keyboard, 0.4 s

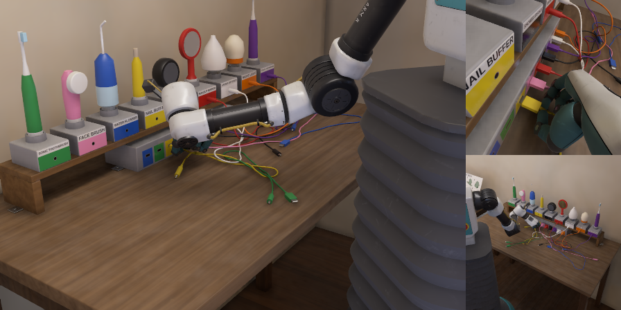R -129 515 1282, -33 91 24, 58 0 82, 0, tips 18 37 105, 20 52 107, 6 43 65, -10 41 58, -21 40 53. Base. Camera 533, 0 38 93, 100 1 0

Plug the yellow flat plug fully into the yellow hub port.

> a7 r2 w4 thumb 0 1 0 index 1 -1 -1 middle 0 1 -1 ring -1 1 -1 little 0 1 -1
